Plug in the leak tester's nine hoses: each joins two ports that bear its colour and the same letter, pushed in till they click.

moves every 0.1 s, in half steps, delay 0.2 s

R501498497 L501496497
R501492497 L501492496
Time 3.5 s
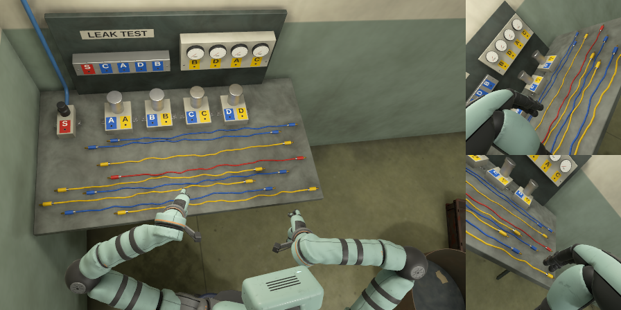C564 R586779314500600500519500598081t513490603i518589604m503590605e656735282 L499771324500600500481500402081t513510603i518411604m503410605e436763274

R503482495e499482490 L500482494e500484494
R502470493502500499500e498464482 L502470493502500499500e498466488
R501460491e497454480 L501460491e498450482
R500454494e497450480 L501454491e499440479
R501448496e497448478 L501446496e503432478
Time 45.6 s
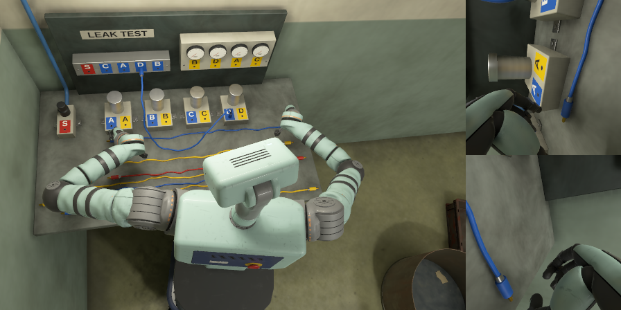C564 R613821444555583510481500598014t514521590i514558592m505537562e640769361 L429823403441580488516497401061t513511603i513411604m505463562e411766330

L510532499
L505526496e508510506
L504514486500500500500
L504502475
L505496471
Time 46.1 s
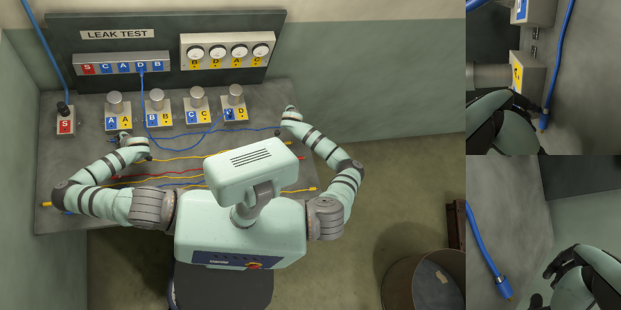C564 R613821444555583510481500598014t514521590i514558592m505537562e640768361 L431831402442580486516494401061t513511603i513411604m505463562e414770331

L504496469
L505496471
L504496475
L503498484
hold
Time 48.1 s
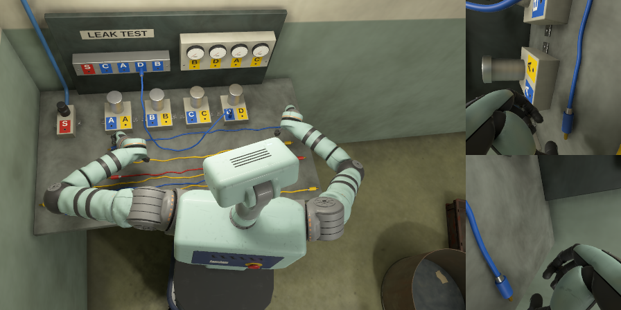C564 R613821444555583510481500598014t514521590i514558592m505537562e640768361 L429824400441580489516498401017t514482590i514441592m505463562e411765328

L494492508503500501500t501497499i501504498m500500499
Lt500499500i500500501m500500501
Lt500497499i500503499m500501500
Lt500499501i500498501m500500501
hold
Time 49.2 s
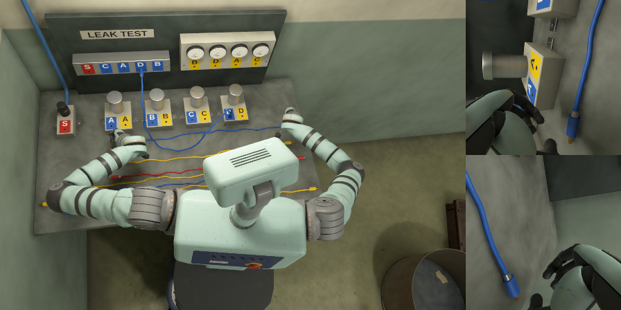C564 R614824444554583512477500597014t514521590i514558592m505537562e641769360 L428824402442580487522500402014t514479591i515442592m505463563e412767329

R503530495 L502532499502488499500
R501524497 L501532497500494500500
R499518498 L501524497
R499508498 L501512497
hold
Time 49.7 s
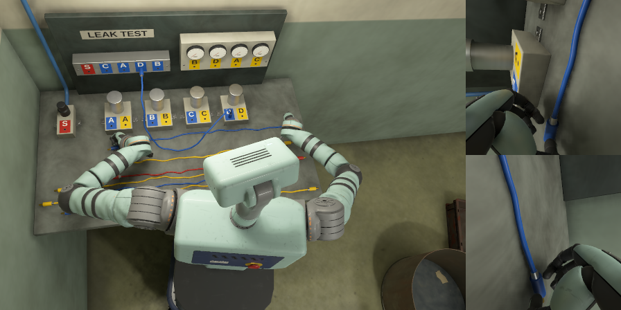C564 R614834443554583514474501597014t514521590i514558592m505537562e639772358 L428833402444580480534500406014t514479591i515442592m505463563e418776331

hold
hold
R501498497500498500500t501505500i501495500 L499496498t500495500i500505500
R502498499 L497496499501500502500
Ri500495500 Li500505500
Rt500502500i500495500 Lt501498500i501505500
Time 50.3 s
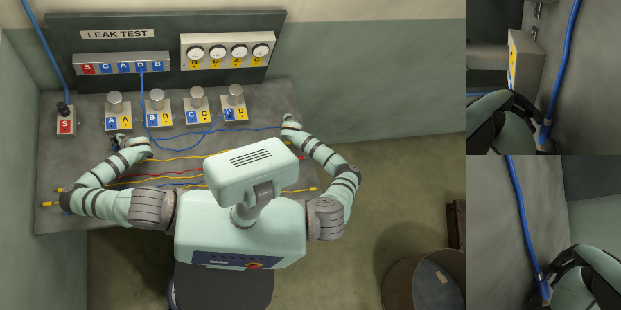C564 R614834443554583515473501596009t515524591i515555591m505537562e639772358 L428834402444580480534500406009t514476591i514445592m505463563e418776331

Ri500495500 Li501505500
Rt500501500i501495500 Lt501499500i501505500
R501498497t500498500i500499500 Lt500498498i500504498m500500499
Rt501507496i502493496m500500499 Lt501489494i502511493m500500497
Rt502516492i503486491m500500497 Lt502481488i504517487
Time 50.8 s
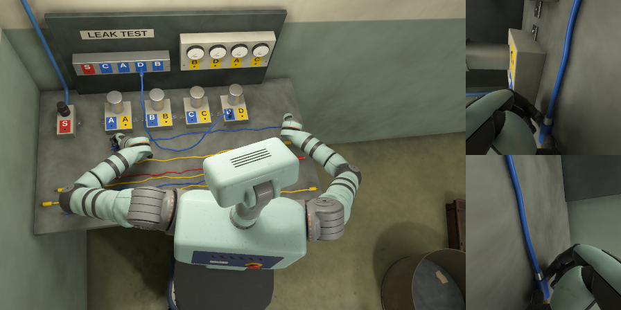C564 R614834443554583514473501596006t515525591i515550592m505537562e639772358 L428834402444580480534500406005t515474591i515450592m505463563e418776331

Rt503521488i504482487 Lt502480488i504518486m500500497
Rt502516492i503486491m500500497 Lt503479487i505520485m500500497
Rt501513494i502488493m500500497 Lt502482490i504518489
Rt501508497i502491496 Lt501487494i503514493m500500497
Rm500500497 Lt501490496i502511494m499505503
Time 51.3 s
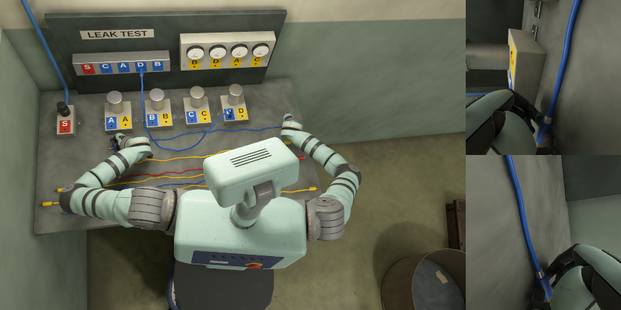C564 R614834443554583514473501596002t515528589i515549591m505537559e639772358 L428834402444580480534500406003t515472589i515451591m505463558e418776331

Rt501510495i500489494 L502498499
Rm500500498 Lt501490495
Rt501508496i501491495m500500498 Lm500503505
Rm500500498 Lm500503505
Rm500501498 Lm500503505
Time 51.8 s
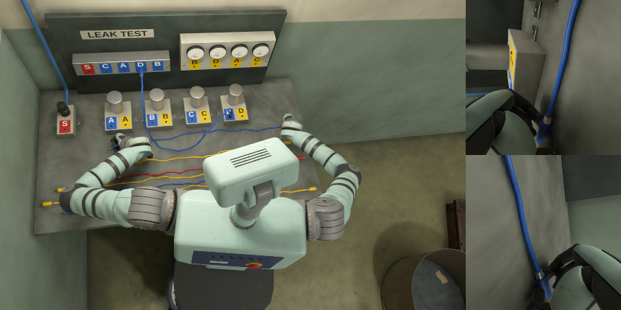C564 R614834443554583514473501596003t515528590i515549591m505537555e639772358 L428834402444580480534500406000t515473590i515451592m505468561e418776331

Lm500502503
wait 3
Rm499497505
hold
Rm499497505
Rm500497505
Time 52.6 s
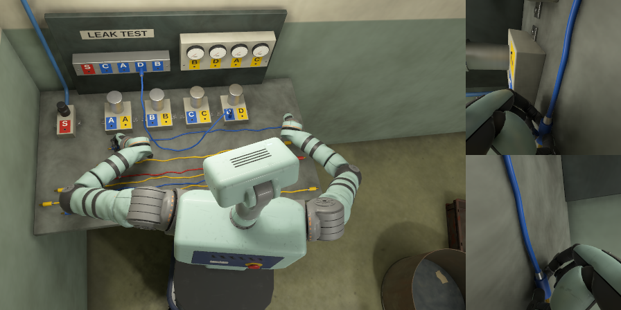C564 R614834443554583514473501596002t515527589i516549591m505536555e639772358 L428834402444580480534500406000t515473590i515451592m505472567e418776331

Rm500497504
Rm500497504
hold
hold
hold
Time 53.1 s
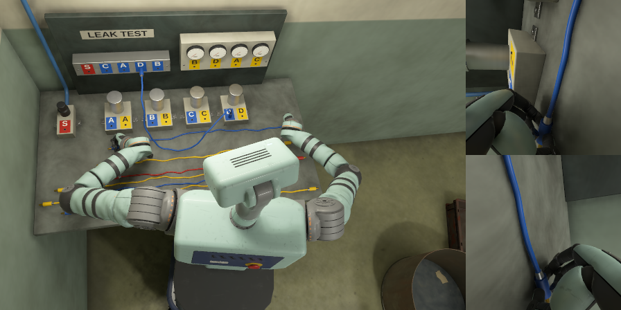C564 R614834443554583514473501596000t515527589i516549591m504531563e639772358 L428834402444580480534500406000t515473590i515451592m505472567e418776331

R501482497 L501480497e493490504
R499464498501500502500 L501458497
R497442497501500504500 L508436499500502500500
R492428494500502506500e520470504 L519422500499508498500
R475426489501506515500e518472504 L541418503501518497500
R460434482500508525500 L559420507501526497500
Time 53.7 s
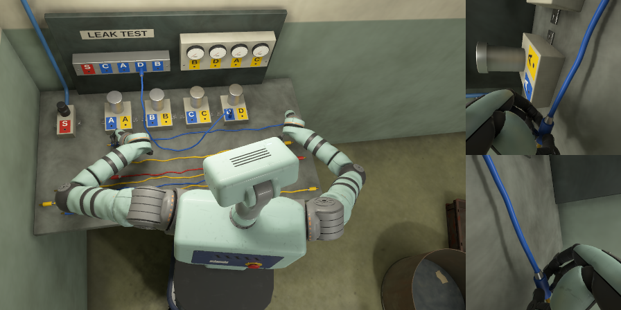C564 R613823443551585515474499596000t515527589i517549591m504531563e643768358 L430822402444581482531500405000t515473590i515451592m505472567e415772331

R453446480500508532500 L573428509501532497500
R453458480501508534500 L579434509503536495500e501486527
R451464479501510534500 L581438508503536495500e502486531
R450464477501510534500 L581438508503536495500
R450464477501508534500 L579438509503536495500
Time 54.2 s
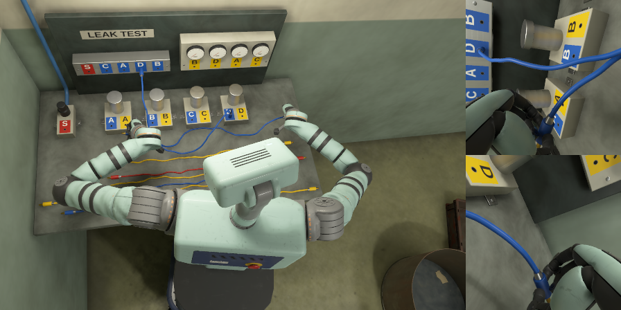C564 R600810438527596512483493598000t515527589i517549591m504530563e646766357 L449803406444583501501501400000t515473590i515451592m505472567e415769337

R451464479501508534500 L579438509503536495500
R451464479501510534500 L579438509502538493500
R451464479501510534500 L579440509502538493500
R451466479501508534500 L578442512503536495500
R449468479501508534500 L577446516503536495500
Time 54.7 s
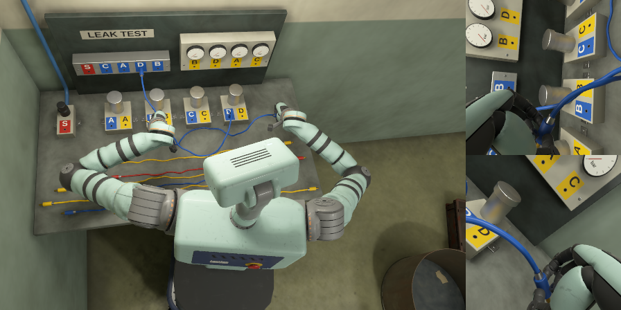C564 R587802432500599511493489599000t514527589i517549591m504530563e645768356 L469788409451585519469504405000t514473590i515451592m505472567e418767346

R449472481499508534500 L577452520503536495500
R450474483501510534500 L576460525502536493500
R449476486501510534500 L576466531502538493500
R449478486501508534500 L574474536503538495500
R447480488501508534500 L572482543503536495500
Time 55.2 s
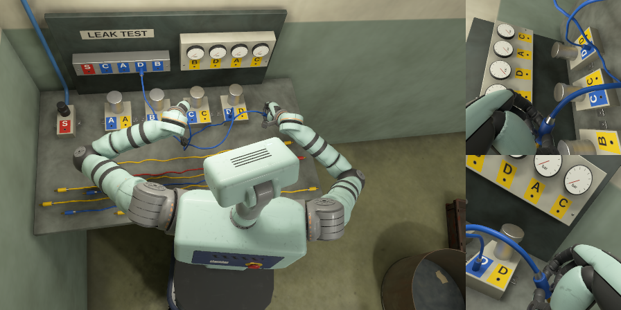C564 R571794428469594513506488599000t515527589i517549591m504531563e642773355 L491776416464586536439508421000t514473590i515451592m505472567e426765360

R447484488501508534500 L571488548504536492500
R448486490501510534500 L569496555504538492500
R447486493501510535500e466532493 L569504559502538493500
R445490493503508533500 L568512564502536493500
R444494496503508533500 L566518570504536492500
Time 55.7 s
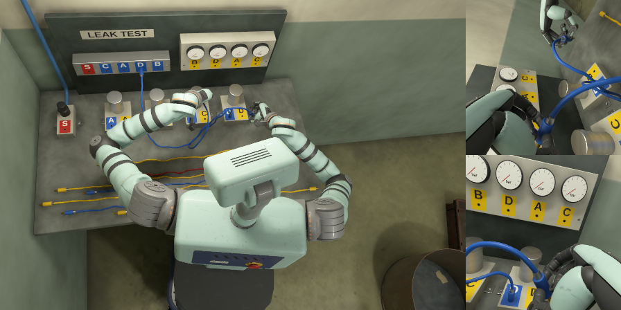C564 R556789425443580517518492598000t514527589i517549591m504530563e634782353 L511773430483587547416512447000t514473590i515451592m505472567e436765370

R444496496501510534500 L566522575504536494500
R446496497501510534500 L565524573504536494500
R453496497501508529500 L559524567504534494500
R459496497502506525500 L550520559503528495500
R469496496501504521500 L538514544503520495500
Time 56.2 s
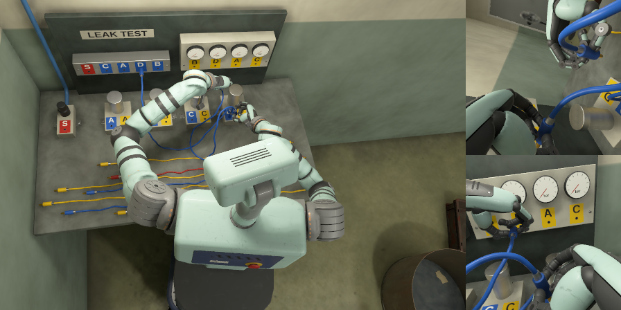C564 R540788425423559524528498596000t514527589i517549591m504531563e622792350 L531779450505586551404517479000t514473590i515451592m505472567e451765379

R480496496501504515500 L527510529501514497500
R490496497 L511506513
L503500501502502499500
hold
hold
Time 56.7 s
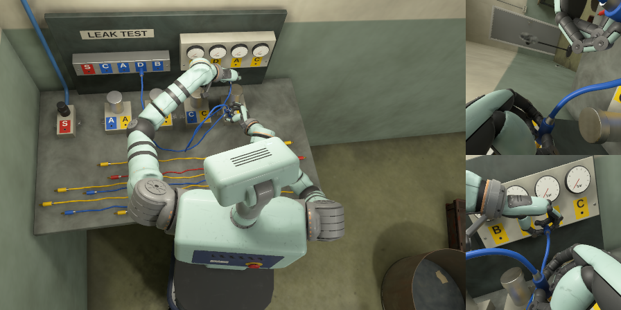C564 R534787425416548527531502595000t514527589i517549591m504531563e614797346 L539782459514585551402520494000t514473590i515451592m505472567e462763384

hold
hold
B500502501
B499512504
B497526509
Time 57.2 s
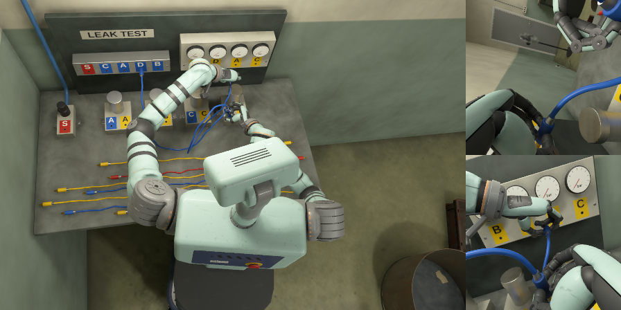C564 R534787425416548527531502595000t514527589i517549591m504531563e614797346 L538782459514585551402520494000t514473590i515451592m505472567e462763384

B495540514
B494550518
B494556519
B494556519
B494552518
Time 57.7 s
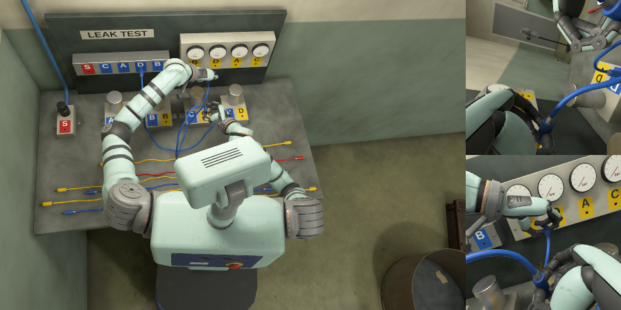C564 R504787423415548522526502597000t514527589i517549591m504531563e589797349 L506782457512585552403520489000t514473590i515451592m505472567e435763378

R512498498 B495543516
B496531511
B498516506
hold
hold
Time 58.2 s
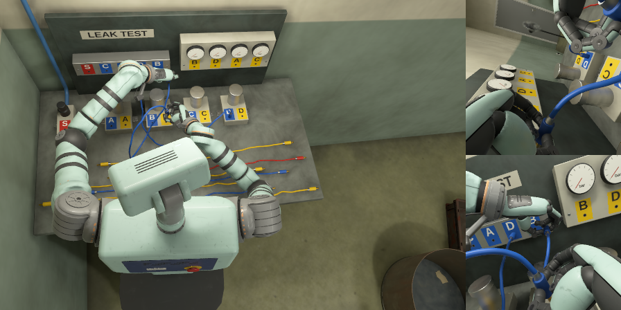C564 R477787419414548518521501598000t514527589i517549591m504531563e567797349 L478782454510585552403521484000t514473590i515451592m505472567e412763372

hold
hold
hold
hold
hold
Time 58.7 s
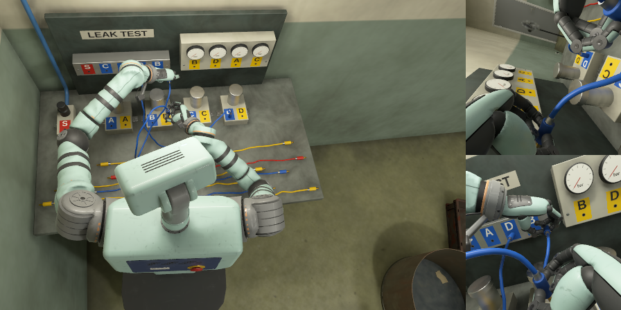C564 R479787420414548518521502598000t514527589i517549591m504531563e567797350 L480782455509585552403520484000t514473590i515451592m505472567e412763372

hold
hold
hold
R499508504
R496524512
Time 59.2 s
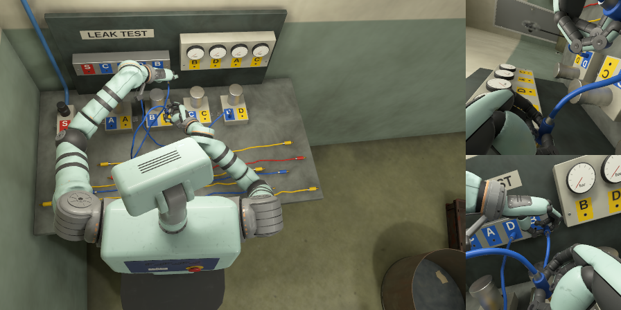C564 R478787420414548518521502598000t514527589i517549591m504530563e567797350 L480782454509585552403520484000t514473590i515451592m505472567e412763372

R494538521
R494550527 L499496498
R493562534 L499496498
R492570539 L499496498
R493564536e486494515
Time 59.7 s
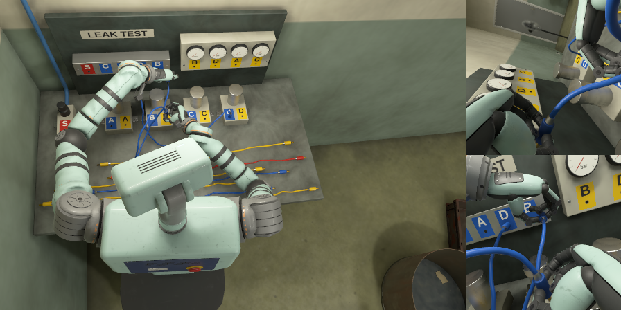C564 R477800427414548518521502598000t514527589i517549591m504531563e565797350 L479782454509585552403520484000t514473590i515451592m505472567e411763372

R495554529e486492515 L499496498
R497540522e487494511
R498526513e488496508
R499512504e493498504
hold
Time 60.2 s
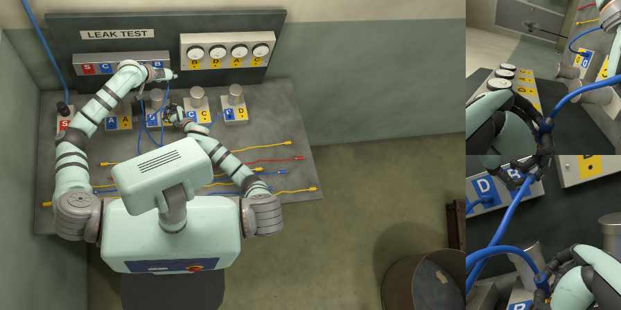C564 R475813434414548518521502598000t514527589i517549591m504531563e562796352 L479782455509585552403520484000t514473590i515451592m505472567e411763372

hold
hold
hold
hold
L501496496
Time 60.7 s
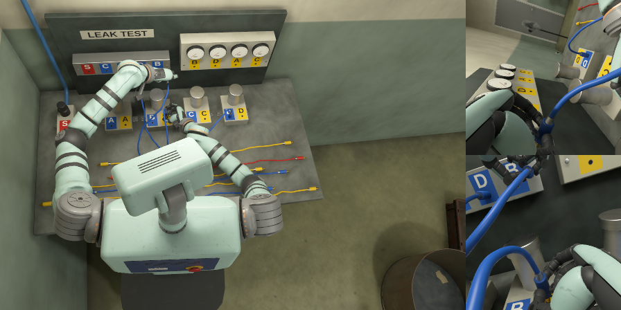C564 R475815435414548518521502598000t514527589i517549591m504530563e561796353 L479782454509585552403520484000t514473590i515451592m505472567e411763372

hold
hold
hold
hold
hold
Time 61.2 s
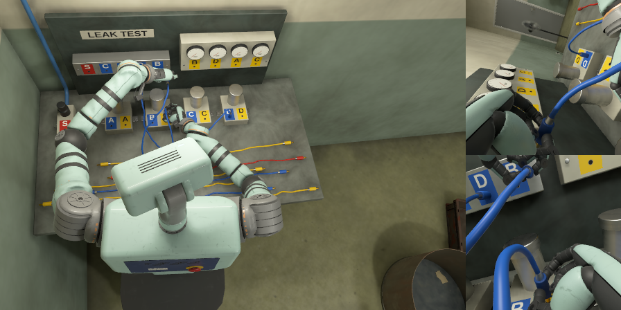C564 R475815435414548518521502598000t514527589i517549591m504530563e561796353 L479782454509585552403520484000t514473590i515451592m505472567e411763372

R487498494497502499500 L492498501496498499500
R470500487495504497500 L482500504493498498500
R458502483491506499500 L475500506492498496500
R453504480490506497500 L471502508490498495500
R458506481490504497500 L475502506490498497500
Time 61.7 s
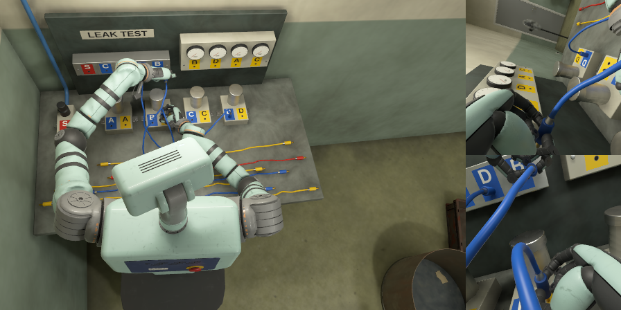C564 R471815433415549518523504597000t514527589i517549591m504531563e558796352 L476782455509587549404520482000t514473590i515451592m505472567e411762372

R467510484493504498500 L481500506493498498500
R482512489 L491498510
R496512495 L496498514
R501512497 L499498515
R502512499 L500496513
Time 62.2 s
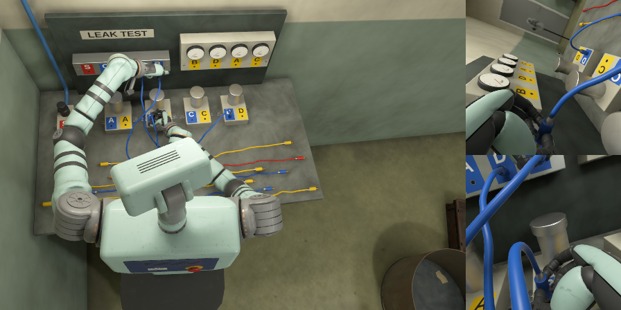C564 R462819430416552518526510596000t514527589i517549591m504531563e547798349 L471783459511589544405522480000t514473590i515451592m505472567e411760373

L500496506
hold
R502506499
hold
hold
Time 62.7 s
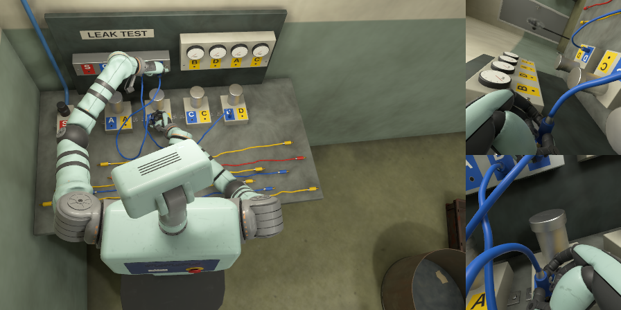C564 R462820430416551518526509596000t515528588i517549591m504530563e547798349 L471783460511589544405522480000t515473590i515451592m505472567e413759374

hold
hold
hold
hold
hold
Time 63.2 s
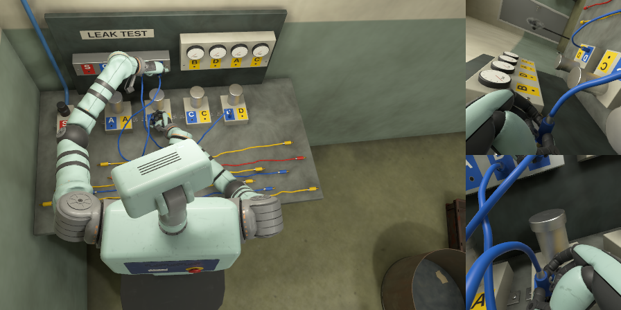C564 R462820430416551518526509596000t515528588i517549591m504531563e547798349 L471783460511589544405522480000t515473590i515451592m505472567e413759374

hold
hold
hold
R502504499
R503494501e504496507
R501484502e505496509
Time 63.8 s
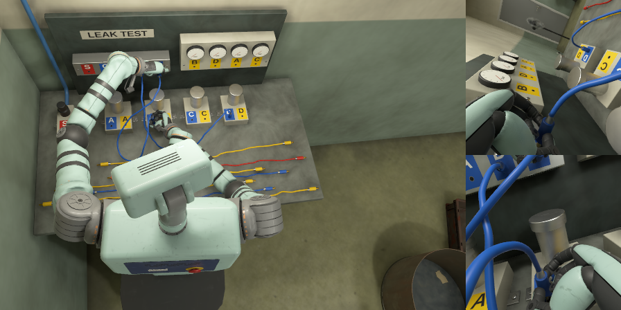C564 R462820430416551518526509596000t515528588i517549591m504530563e547798349 L471783460511589544405522480000t515473590i515451592m505472567e413759374

R501486502e503498508
hold
R502502499
R501508497
R499510498
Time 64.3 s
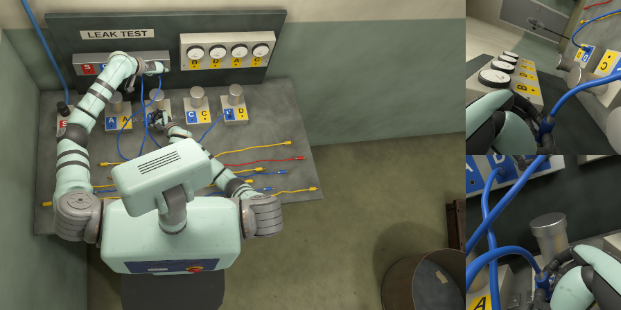C564 R462818430416552518526509596000t514528589i517549591m504530563e548798350 L471783460511589544405522480000t515473590i515451592m505472567e413760374

R500508500
R502508499
hold
hold
hold
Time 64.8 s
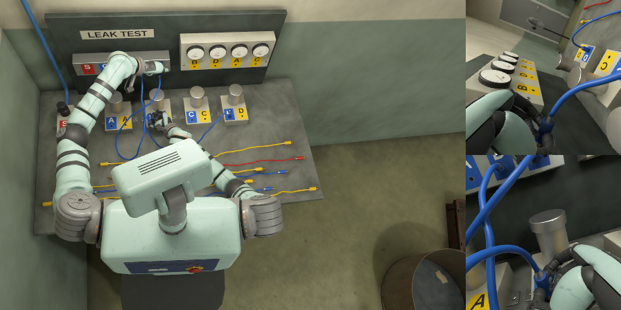C564 R462820430416551518526509596000t515528589i517549591m504530563e547798349 L471783460511589544405522480000t515473590i515451592m505472567e413759374

R502494499
R502484499
R502486499
R501492497
R501502497
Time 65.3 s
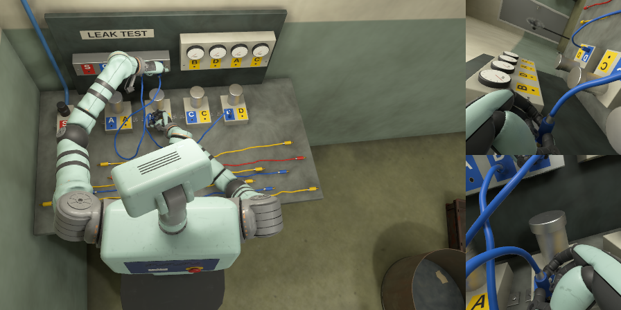C564 R462818430416552518526509596000t514528589i517549591m504530563e547798349 L471783460511589544405522480000t515473590i515451592m505472567e413760374

R501508497
R499510498
R500508500
R502506499
R502506499
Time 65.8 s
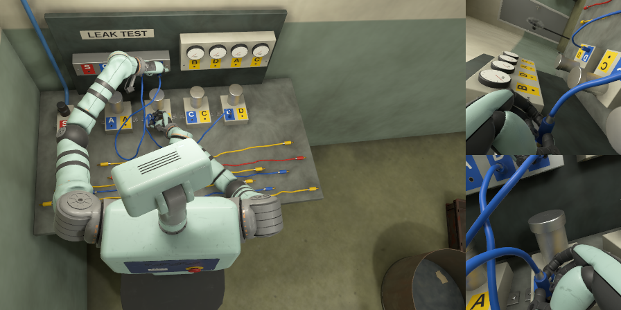C564 R462820430416551518526509596000t515528589i517549591m504531563e547798349 L471783460511589544405522480000t515473590i515451592m505472567e413759374

hold
hold
hold
R503494501499500503500
R505484503501500502500
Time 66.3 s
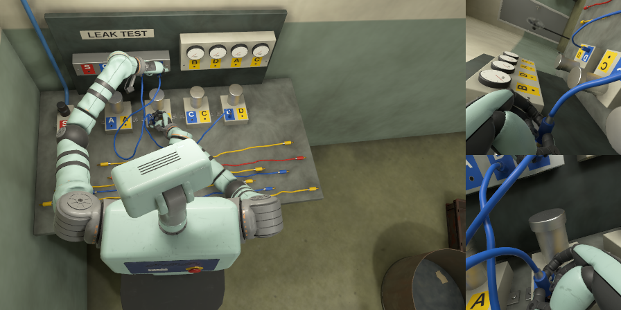C564 R462820430416551518526509596000t515528589i517549591m504531563e547798349 L471783460511589544405522480000t515473590i515451592m505472567e413759374

R516476505503500503500
R530474509
R541478514e540490518
R546482518
R541486516
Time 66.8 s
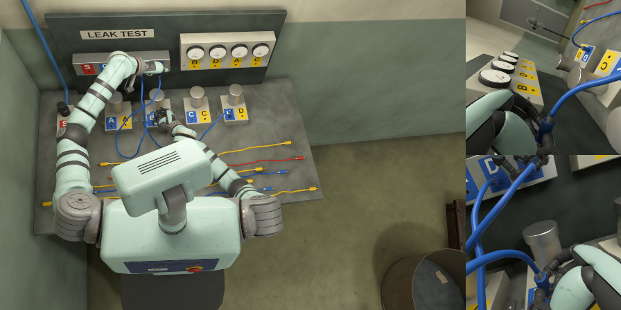C564 R467816431415550519526509596000t514528589i517549591m504530563e550798349 L471783460511589544405522480000t515473590i515451592m505472567e413760374

R531490511
R516492505
hold
hold
hold
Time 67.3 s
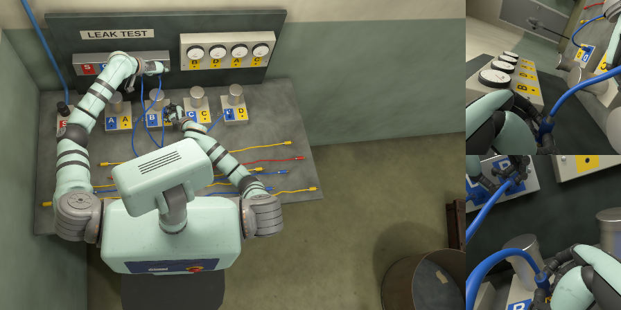C564 R475813435415550518526509596000t514528589i517549591m504530563e559796352 L471783460511589544405522480000t515473590i515451592m505472567e413759374

hold
hold
hold
R500500500
hold
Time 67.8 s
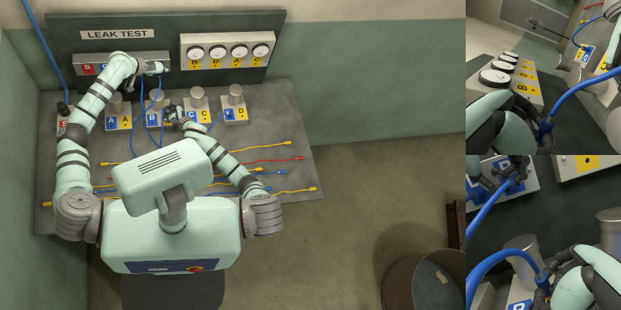C564 R475813435415550518526509596000t514528589i517549591m504530563e559796352 L471783460511589544405522480000t515473590i515451592m505472567e413759374

hold
R499496498
hold
R492500496498500501500
R480504490496502501500
R466506486494502502500
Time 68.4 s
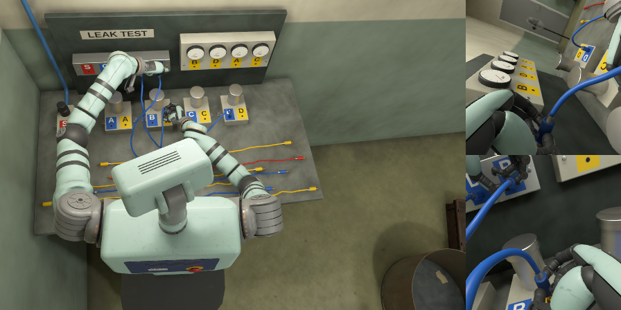C564 R474813435415550518526509596000t514528589i517549591m504530563e558796352 L471783460511589544405522480000t515473590i515451592m505472567e413759374

R456508481492504503500
R454510482491504503500
R458512483492504503500
R473514488494504502500
R489514493
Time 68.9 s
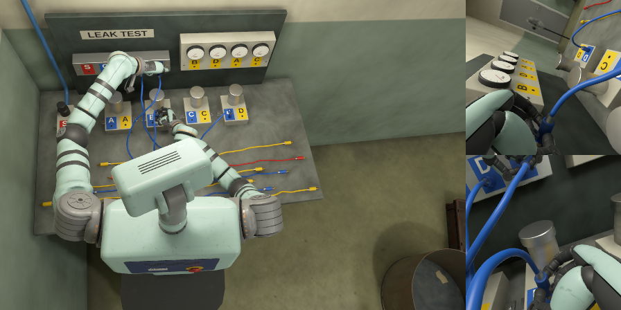C564 R464816431414549517528516595000t514528589i517549591m504531563e547798349 L471783460511589544405522480000t515473590i515451592m505472567e413759374

R497514499
R502514499
R502510499
hold
hold
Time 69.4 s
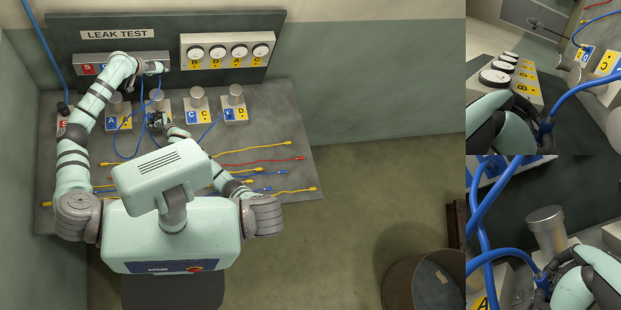C564 R461820430414548518529518594000t515528589i517549591m504530563e545798348 L471783460511589544405522480000t515473590i515451592m505472567e413759374

R502504499
hold
hold
R502496499m500498505
R504486499m501498505e509496508
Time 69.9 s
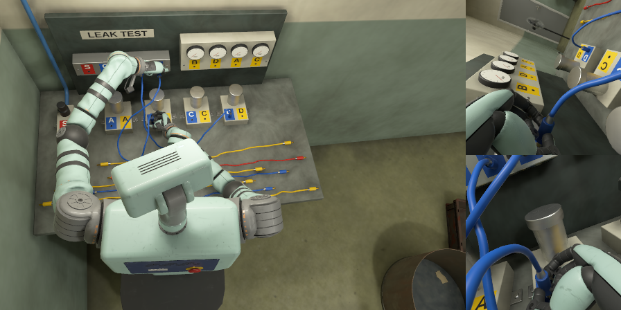C564 R461820430414548518529517594000t515528589i517548590m504530563e545798348 L471783460511589544405522480000t515473590i515451592m505472567e413759374

R504484499m501498506
R504490501m501499506
R502500499m500500507
R502506499m499501507
R501510497
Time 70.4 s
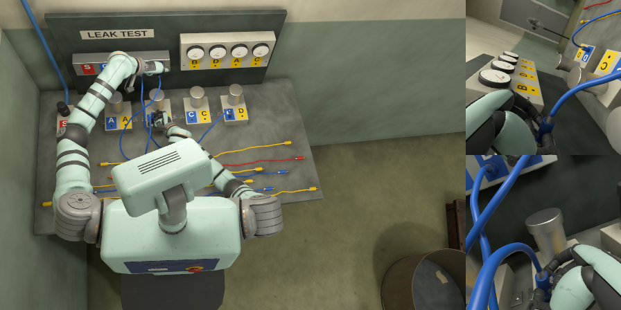C564 R462819430414549518530518594000t515527590i517549591m505527567e546798349 L471783460511589544405522480000t515473590i515451592m505472567e413759374

R499510498
R500506500
hold
R499504498
R499504498
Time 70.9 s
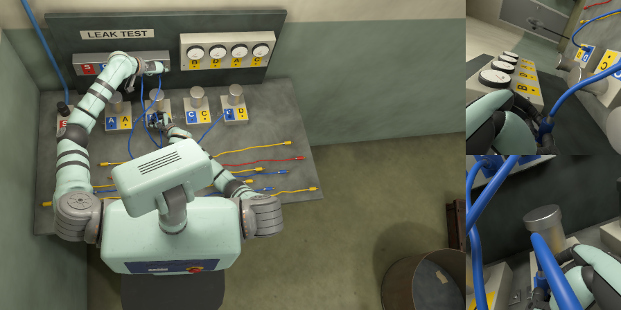C564 R462820430414548518529518594000t516528589i517549591m504526569e546798349 L471783460511589544405522480000t515473590i515451592m505472567e413759374

hold
hold
R499502498501498497500
R499500498503496495500
R499498498504496492500
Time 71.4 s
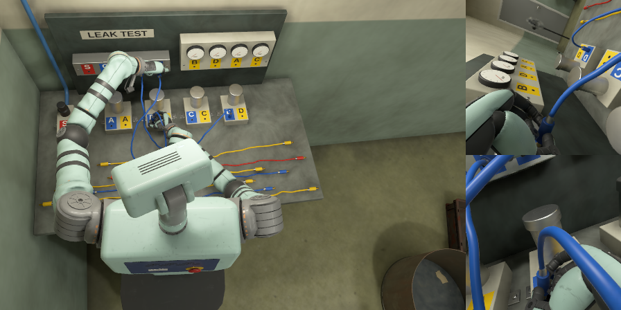C564 R462820430414548518529517594000t516528589i517549591m504526569e547798349 L471783460511589544405522480000t515473590i515451592m505472567e413759374

R499496498503498490500
R500494500503498490500
R502492499504496492500
R502490499504496492500
R502490499503496490500
